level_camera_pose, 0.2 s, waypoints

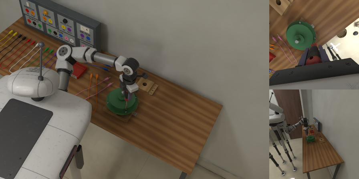R 71 1346 1032, 0 100 0, 53 0 -85, 33. Base. Camera 1569, 6 78 62, 100 -8 0
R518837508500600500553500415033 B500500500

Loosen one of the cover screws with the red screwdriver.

R518837508500600500487500401000
